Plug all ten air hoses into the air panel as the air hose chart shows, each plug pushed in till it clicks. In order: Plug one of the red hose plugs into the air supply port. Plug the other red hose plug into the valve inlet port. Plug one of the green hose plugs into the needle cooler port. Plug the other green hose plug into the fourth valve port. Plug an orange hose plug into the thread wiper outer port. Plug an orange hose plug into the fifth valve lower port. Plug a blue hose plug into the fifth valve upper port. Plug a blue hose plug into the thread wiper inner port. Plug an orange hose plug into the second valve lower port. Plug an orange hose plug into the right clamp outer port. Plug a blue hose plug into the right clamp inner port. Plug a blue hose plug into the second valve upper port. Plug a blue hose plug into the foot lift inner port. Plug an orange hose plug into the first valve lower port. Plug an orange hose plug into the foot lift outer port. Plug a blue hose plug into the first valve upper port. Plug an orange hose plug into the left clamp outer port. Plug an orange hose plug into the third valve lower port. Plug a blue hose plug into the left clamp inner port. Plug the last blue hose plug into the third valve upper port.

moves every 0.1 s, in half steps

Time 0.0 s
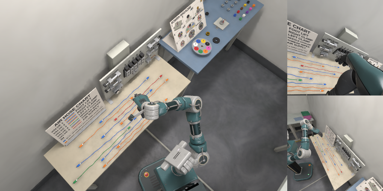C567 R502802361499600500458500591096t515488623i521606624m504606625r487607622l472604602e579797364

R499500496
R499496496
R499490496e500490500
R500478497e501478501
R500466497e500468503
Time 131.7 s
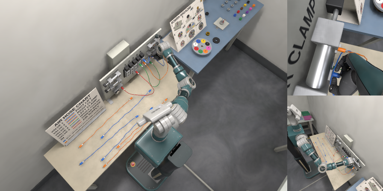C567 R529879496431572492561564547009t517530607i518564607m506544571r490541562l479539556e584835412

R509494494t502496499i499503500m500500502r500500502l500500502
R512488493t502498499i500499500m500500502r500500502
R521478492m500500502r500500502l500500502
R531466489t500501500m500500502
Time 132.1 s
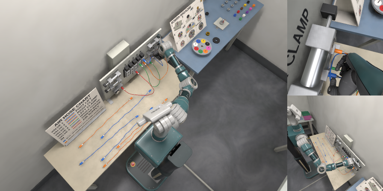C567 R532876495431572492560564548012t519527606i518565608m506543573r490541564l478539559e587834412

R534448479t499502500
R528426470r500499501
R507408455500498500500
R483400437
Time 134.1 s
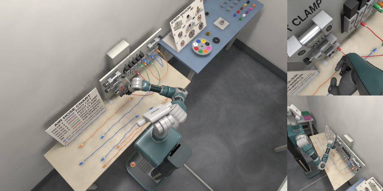C567 R470871407439567458514562577010t518529606i518565608m506543574r490540566l478539560e574853402

R411544401523456517500e457534475
R411544401527456517500
R408544402530456516500
R409544400533454516500
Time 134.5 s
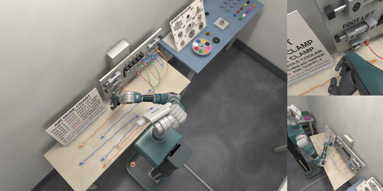C567 R452880386445568451481546587010t518529606i518565608m506543574r490540566l478539560e564860396

R409544400535456513500
R411544401535458513500e430522472
R408546402534460510500e424516471
R410548403532462509500e419514468
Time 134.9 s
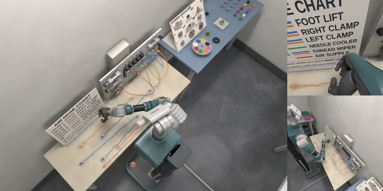C567 R434890366454576453451523584010t518529606i518565608m506543574r490540566l478539560e549865389

R410550403529466507500e415512458
R412552404527472505500e414508453
R412556404523476505500e412504444
R415562406519480503500e415502439
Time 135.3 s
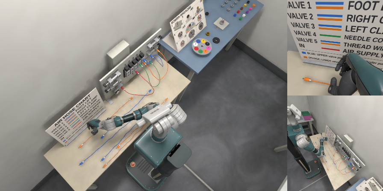C567 R416901346460582458434506575010t518529606i518565608m506543574r490540566l478539560e531866379

R422568413513484501500e421498434
R432568424509490501500e426490441
R451558443507494500500e437482465
R469540464504498500500e451480483
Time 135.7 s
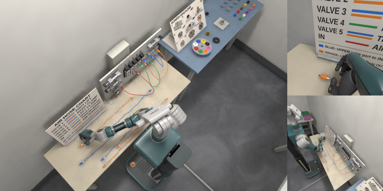C567 R403913331463584461428501570010t518529606i518565608m506543574r490540566l478539560e516865368

R485522486e474486496
R498508496500500500500
hold
hold
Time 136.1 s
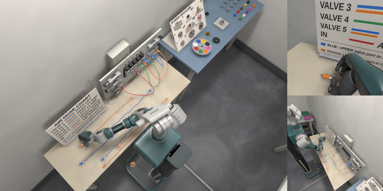C567 R402915330463584461428501570010t518529606i518565608m506543574r490540566l478539560e513863368

R500500500
R500500500
R496506495
R490518486e480490494
R483528478e468482491
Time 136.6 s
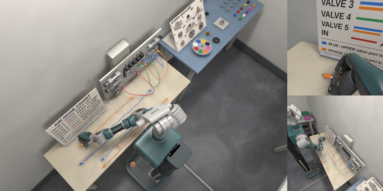C567 R401917328463584461428501570010t518529606i518565608m506543574r490540566l478539560e511862367

R481530478e463478488
R485532483e465480487
R492530490e472482492
R498524496e482488495
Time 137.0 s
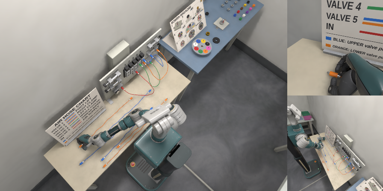C567 R398924325463584461428501569010t518529606i518564607m506543574r490540566l478539560e504858365

Re491494499
R503506499
hold
Rt499500500r500500501
R501506498t499504500i500496501
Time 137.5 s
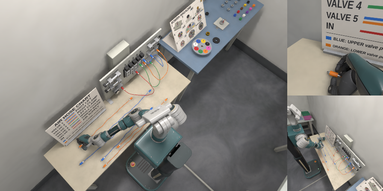C567 R398924325463584461428501569009t518529606i518564607m506543574r490540566l478539560e503857365

R499504497
Ri500496501
Rt500503500i501495500
R502504497
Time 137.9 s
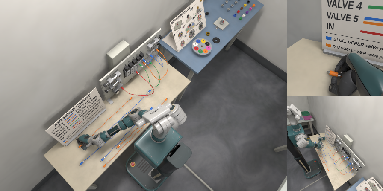C567 R398924325463584461428501570004t518533606i518560608m506543574r490540566l478539560e503857364

Rt500502500i501495500
Rt500501499i500498499r500500499
Rt500507497i501492496m500500498r500500497l501500498
R502502497t501513493i502487492m500500497
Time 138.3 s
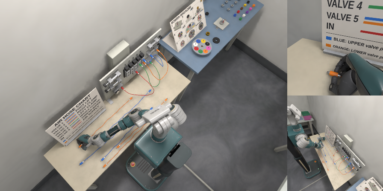C567 R397924325463584461428501570002t518534606i519558607m506544574r490540565l478539559e503857364

R504496498t501514493i502486493m500500497r500500497l501500497
R506486499t502514493i502487493m500500497r500500497
R508468503t501513494i500488494m500500497r500500497l501500498
R512448507497502501500t501508496i499492496m500500497r500500497l501500498
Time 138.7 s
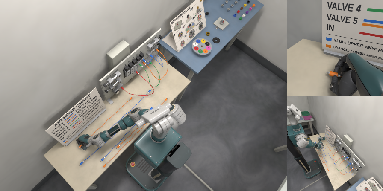C567 R398921325463584461428501569000t517534606i519556607m506544569r490540562l479540556e504857366

R520426513494506501500t501506497i501494497m500500497r500500497l500500498e517496551
R530404517489510502500m500500497l500500498e516484572
R542388520483514501500t501508496i501493496m500500497r500501497l500500498e520476581
R549378524477516502500t501510495i501491495m500500497l500501498e529480573
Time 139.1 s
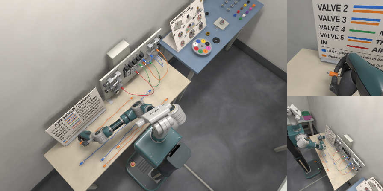C567 R404903329459581458433505574001t517534606i519556608m506544566r490540559l479540554e508855379

R550374522475516503500t502511494i502490494l500501498e532486561
R547370520473516502500t502513493i502489493m500501498r500501499e528486549
R540368518471514501500t502514492i503488492r500501499l500501499e519484541
R537366516471512501500t502515492i501487492e512482534
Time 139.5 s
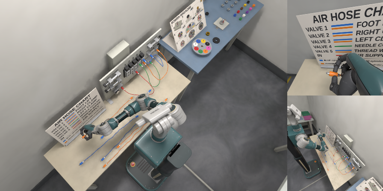C567 R412876334453571448442519579001t517534606i522556607m506544563r490541557l478541552e514852390

R533366516471512501500r500501499l500501499e501480529
R527364513469508500500r499501499e491474525
R524364511471504498500e484470521
R526370514471502498500e484468521
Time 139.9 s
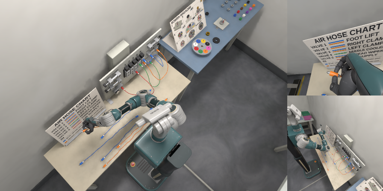C567 R418848337449560438447536577001t517535606i519556607m506545563r490542556l478542551e513848395

R534382524470502495500e491468525
R549408545472502492500e517460551
R569436567476504489500e550458570
R586464585478508486500
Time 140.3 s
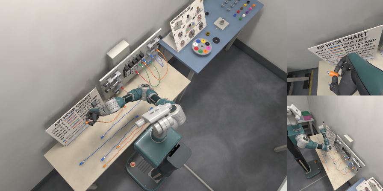C567 R428829346450550429451552570001t517535606i519556607m506545563r490542556l478542551e516840405

R597486594479508484500
R597504597479510484500
R595512600479510484500
R593516599479510484500
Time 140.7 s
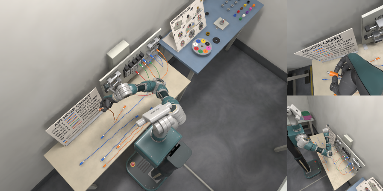C567 R447828366450544426463567565001t517535606i519556607m506545563r490542556l478542551e539840414

R593518599479508484500
R596520599479508484500
R596522599479510484500
R595526596484514485500t503513493i502489493r500501500
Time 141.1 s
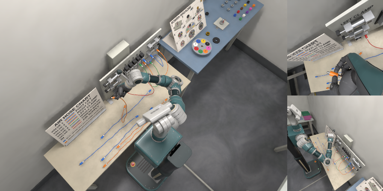C567 R466832387449538423475579556001t517535606i519556607m506545563r490542556l478542551e567837416

R594532590491518485500t503514493i502488493
R593542585498524485500t502510495i501491495e616464474
R590554578508532484500t502506497i500494497m500501499e611458466
R587566572516538482500t502507497e609448462
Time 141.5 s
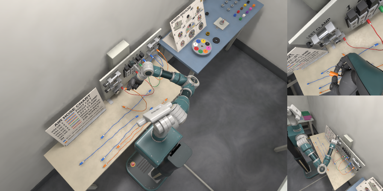C567 R485841407441542431493582557001t517534606i519556607m506545563r490543556l478542551e592830412

R585574568520542480500t502509496i502492496e598444461
R579582566522542481500t502510495i502491495e577462457
R570586568522544481500t502512494i502489494m500500501e556488457
R557588574522544481500t502513493i501488493
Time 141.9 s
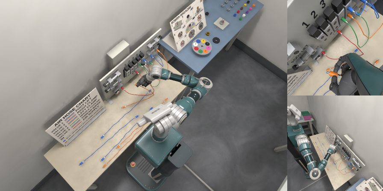C567 R502858422431559457521572566001t518534606i522556608m506546562r490543556l478542551e608822404

R540588582523544479500t502515492i499487492
R515582588522544481500
R487570591521542482500t504516492i501486492e440566512
R467552586519536486500
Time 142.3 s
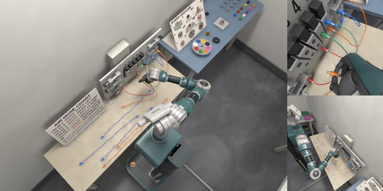C567 R506875441432572487549558565001t517535606i519556608m506546563r490543556l478542551e604829403

R453532570515526488500
R457516549510516492500
R468504527
R482500510t503513493i503488493
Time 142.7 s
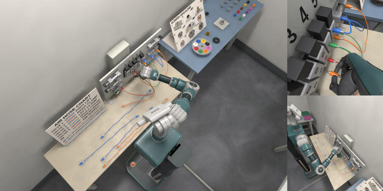C567 R499880453435576501560551562001t518535606i519556608m506546563r490543556l478542551e591839406

Rt502509495i502492495m500500499
Rt501507496i501493496
hold
Rt501507497
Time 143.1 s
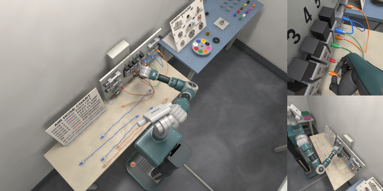C567 R498880454435576501560550562002t518534606i518556608m506546562r490543556l478542551e589840406

hold
R498498499
R496496502494498494500
R491496506490494489500
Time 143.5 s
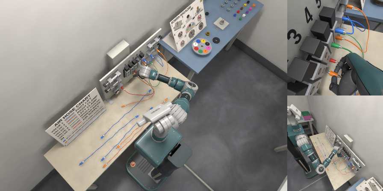C567 R498879454436577500561550561002t518534607i518556608m506546562r490543556l478542551e588840407

R489496510
R490498505
R492498505498502499500
R491496506
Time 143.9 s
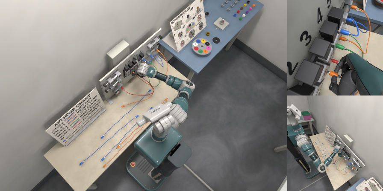C567 R496879456439579496562550561002t518534607i518556608m506546562r490543556l478542551e584840409

R492498505
Rt502509496i502492496m500500501
R494498501t502511495i502490495
Rt502512494i502489494
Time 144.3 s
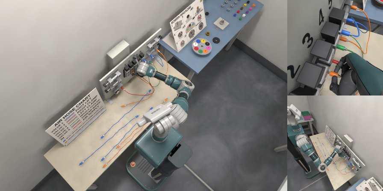C567 R495879457440580496562550560001t517534606i519556608m506546563r490543556l478542551e583840409

R496498500t502514493i502487492
Rt503517491i503484490
R493498500499504497500t504519489i504482488
R492496502498506496500
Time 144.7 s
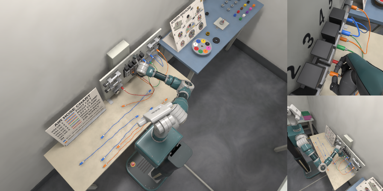C567 R495879457440580496563550559001t516535606i519556608m506546563r490543556l478542551e582841409

R488496504498508496500
R486498508497508498500t504519489
R485498509498508499500
R485498512498506499500
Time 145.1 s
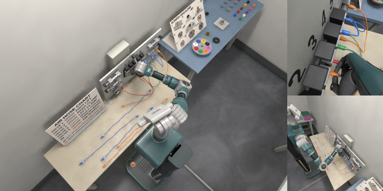C567 R494879457442581497567550555001t516535606i518556608m506546563r490543556l478542551e578841410

hold
hold
hold
hold
R492498505502498501500t503510495i502490494
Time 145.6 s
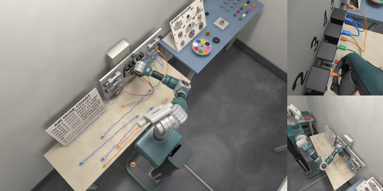C567 R494879458442582498568550553001t515535606i518557608m506546563r490543556l478542551e577842410

R492498505503496502500t500499500i500499500
R496498502505492503500i500501500
R498498499504490505500t501498500i500501500
R500500496502492504500t501498500i500502500
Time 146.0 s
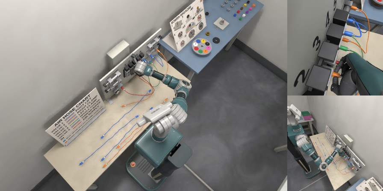C567 R493879458441581497565550558003t514534606i518558608m506546563r490543556l478542551e579841410

R503498495503494502500t501497501i500502500
R506494494502496501500t501494501i499507499m500499504r500498503l500499503
R510490495m500498507r500497504
R521480492t502498500i500504500m500498507r500499505l501498506
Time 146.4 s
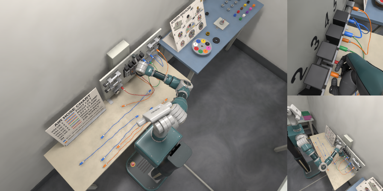C567 R494878458440580496562550560011t516528607i518564608m506544566r490541558l478541553e581840410

R532472487500498500500i500501500m500499507r500500503l501499503
R547466475499490497500r500500502l500500503e557460500
R557466458500478493500i500499500m500500503r500500502l500500502
R563474434498464489500t500501500r500500502
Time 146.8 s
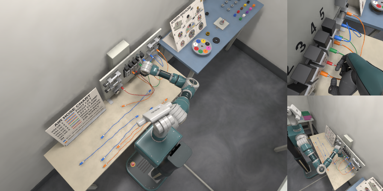C567 R503872453442581492559549564010t517529607i518565608m506543573r490541562l478540557e592833410

R556488412497452486500r500500502
R528504392499444487500r500500502l501500501
R498518383501440491500r500500502
R469534384502442497500m500500501r500500502l501500501
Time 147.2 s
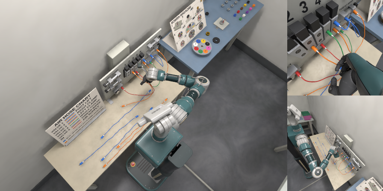C567 R511873433456585472536545582009t517530607i518564608m506543574r490541564l479540558e604822407

R451548391507446500500
R437568408515450507500l500499501
R431584430520454513500
R428602452527460517500
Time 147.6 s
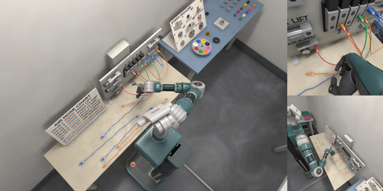C567 R499886413464587466502538593009t517530607i518564608m506543574r490541566l479539560e599835403

R428610468534464521500
R430610479537468524500
R438604486540474523500e479564444
R453580492533482519500e481550452
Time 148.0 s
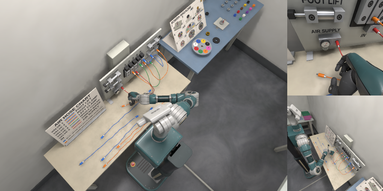C567 R485907409458588478475513596009t517530607i518564608m506543574r490541566l478539560e594851392

R469554492522488514500
R486528496512494507500
hold
R502500501502502501500
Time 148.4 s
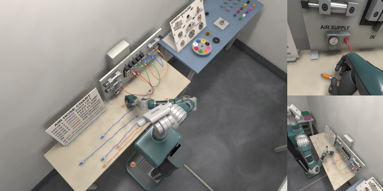C567 R481915408454587484469501595009t517530607i518564608m506543574r490541566l478539560e592855387

hold
R498502499
R489512495502500497500
R479524492503500495500
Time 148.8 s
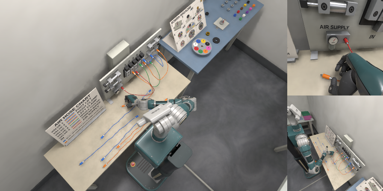C567 R480916408454588485469501595009t517530607i518564608m506543574r490541566l478539560e591856387

R476532489503500492500
R476534489502498494500
R484532492
R492528497501500498500
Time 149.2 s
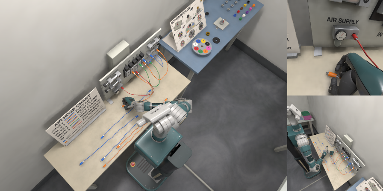C567 R476923406458589485468501595009t517530607i518564608m506543574r490541566l478539560e585861384

R498518496
hold
hold
R499506497t500502500i500498500
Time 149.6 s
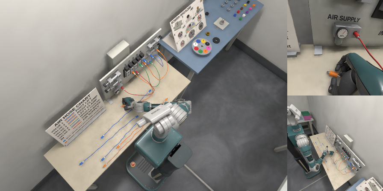C567 R475924406458590486469500595009t518530606i518564607m506543574r490541566l478539560e584862383

R498504496t500504500i500495500
hold
Rt500504501i500496501
Ri501496501
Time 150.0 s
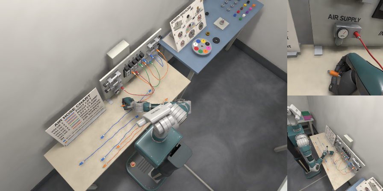C567 R475924406458590486469500595003t518534606i518560608m506543574r490541566l478539560e583862383

Ri501496501
Rt500500499i500498499
Rt500505496i501494496m500500497r500500498l501501498
R502500497t501511493i502489492r500500497
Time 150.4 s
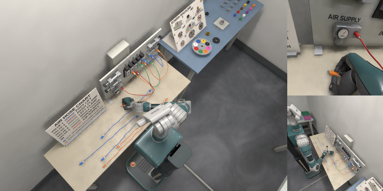C567 R475924406458590486469501595001t518534605i519558607m506543573r490541565l479539559e583862383

R504492498t501512493i502489493m500500497l501500497
R506476499t501511495i502489495m500500497r500500497l501500497
R508460498t500507498i501493498m500500497r500500497e516482520
R520440494498504496500t501505498i501494498m500500497l500500498e523474527
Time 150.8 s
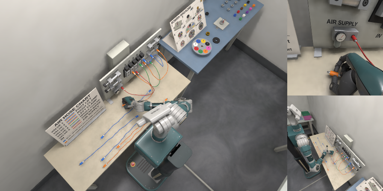C567 R476919406458590486469501595000t517535606i520557607m506543569r490541561l479540555e585860385

R533424493495508490500m500500497r500500497l500500498
R555416499491514480500t501506497m500500497l500500498
R574416514487522473500t501508497i501492496m500500497r500501497l500501498
R590426533482530465500t500509496i501491495m500500497l500501498
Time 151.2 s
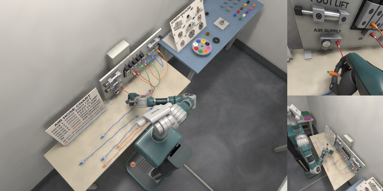C567 R489902408469594484483511598000t518535606i519557607m506543566r490541558l479540553e591853391

R597434552479538463500t501511495i502490494r500501498e517448548
R599442565480544464500t501512493i502489493m500501498r500501498l500501498e513448546
R599444572481548467500t502513493i503487493
R601446576484550473500m500501499r500501499l500501499
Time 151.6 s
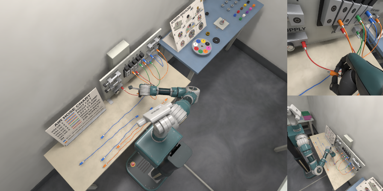C567 R509891422486596477518525595000t517535606i518557607m506544563r490542556l478541551e594844400

R603444577486552481500t502514492i503486492m500501499r499501499
R604442575491552492500
R604440575494550501500
R599438575497546512500t501513494i502488493r500501500
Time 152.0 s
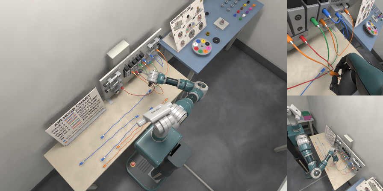C567 R530880438481595477550530581001t517535606i519556607m506545562r490543556l478542551e604832402

R592438575500540519500t501511495i502489494
R585438582502534523500t500506497i500494497m500501499r500501499l500501499
R576440593503528525500t502507496
R560444607503524528500t502509495i500492495
